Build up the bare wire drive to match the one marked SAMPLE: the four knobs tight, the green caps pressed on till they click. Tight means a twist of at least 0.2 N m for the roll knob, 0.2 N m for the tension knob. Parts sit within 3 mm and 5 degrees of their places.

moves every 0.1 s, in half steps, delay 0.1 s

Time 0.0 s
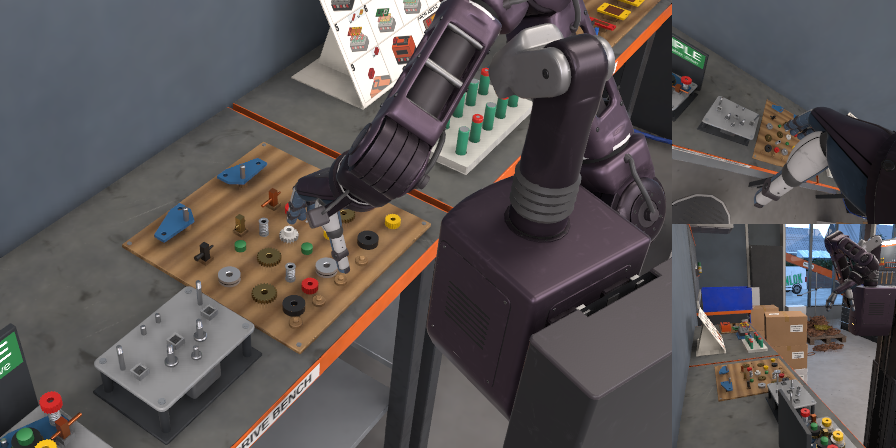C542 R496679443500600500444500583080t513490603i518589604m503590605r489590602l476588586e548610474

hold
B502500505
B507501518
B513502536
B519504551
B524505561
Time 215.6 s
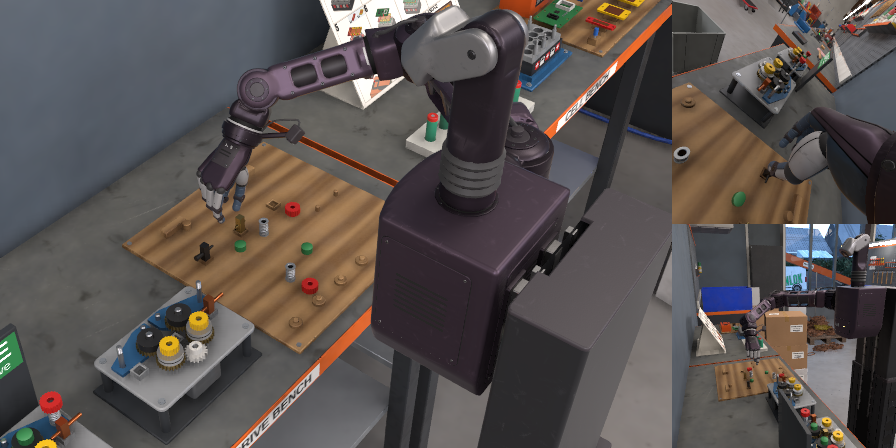C542 R460743530500600500440500420012t513522604i513557605m506536562r492533555l482533549e535680550

R508542577e492528494
R505550550e485528492
R502548526e482526492
R501538507
R501524501
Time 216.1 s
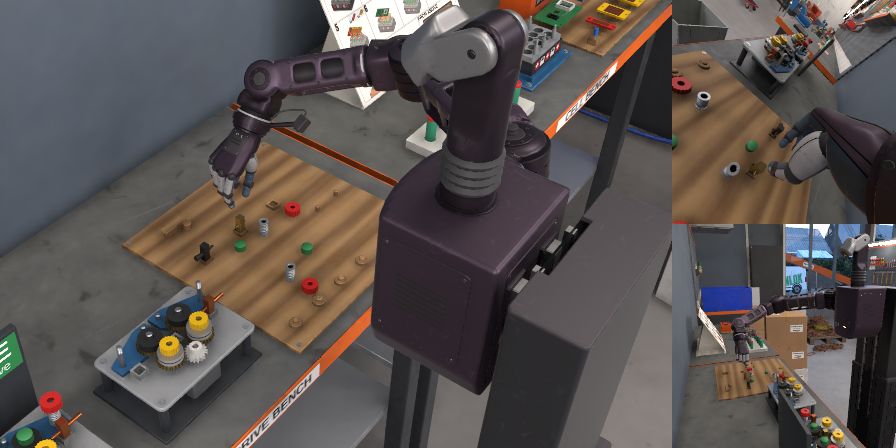C542 R462753547500600500441500420012t513522604i513557605m506536562r492533556l482533549e533688549

R500512497
hold
hold
hold
hold
R500510500
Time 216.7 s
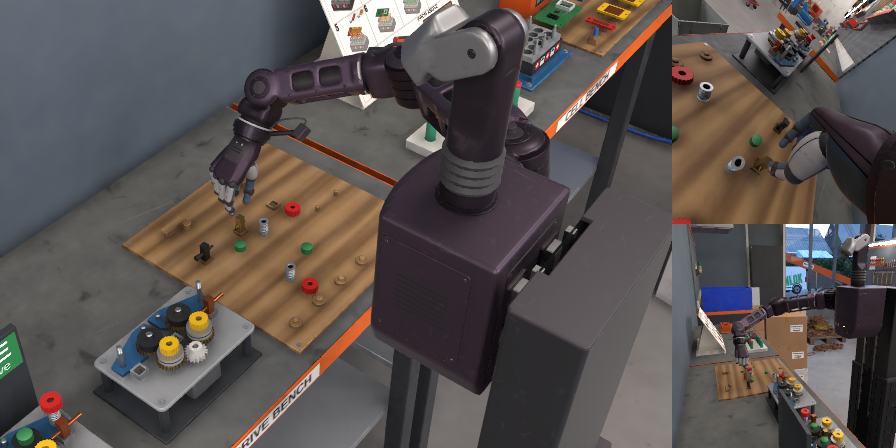C542 R462756548500600500440500420012t513522604i513557605m506536562r492533556l482533549e532690548

R500522503
R500530503
R500530500
R500524497
R500516497
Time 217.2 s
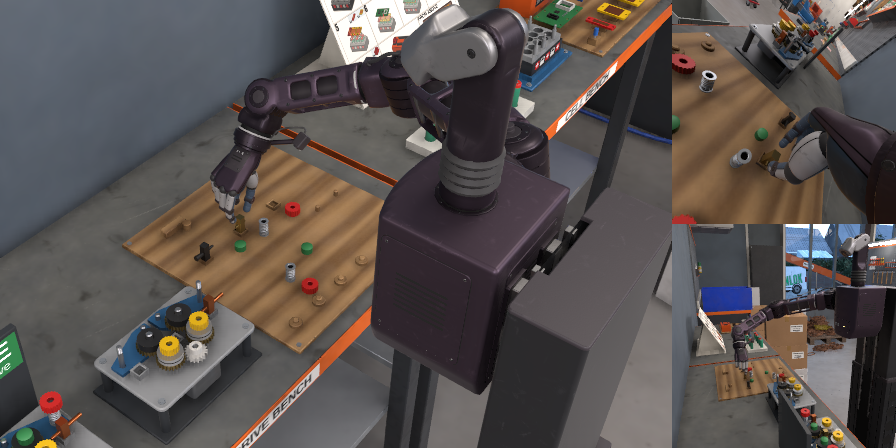C542 R462762549500600500440500420012t513522604i513557605m506536562r492533556l482533549e531693547

hold
hold
hold
Rt500504500i500495500
hold
Ri501494500
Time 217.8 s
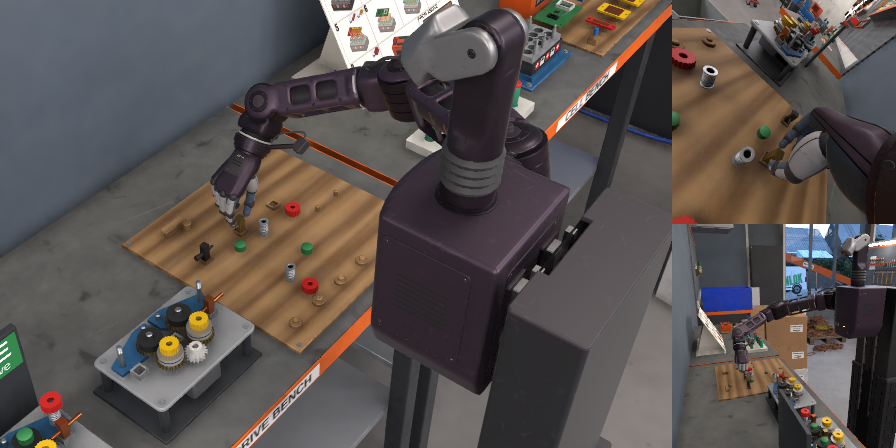C542 R462764549500600500440500420009t513523604i513555606m506536562r492533556l482533549e530695546

Rt500503500i501494500
R500500497t500503500i501495500
Rt500503500i501494500
Rt500499500i500498499
Rt500504499i500494498m500500499r500500499
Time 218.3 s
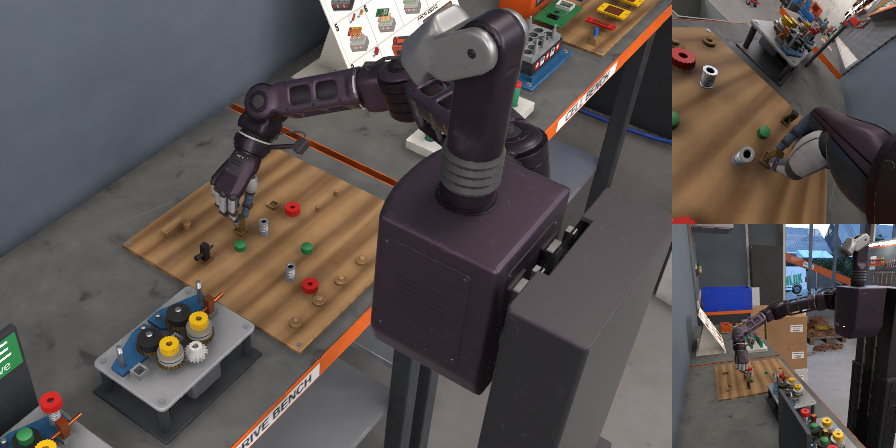C542 R462764549500600500440500420003t513527604i514549606m506536562r492533556l482533549e530695546

Rt501510497i501490496m500500497r500500497l500500498
Rt501511497
R500496497t501511497i502490497m500500497
R500480497i502490496m500500497r500500498l501500498
R502458496r500500498
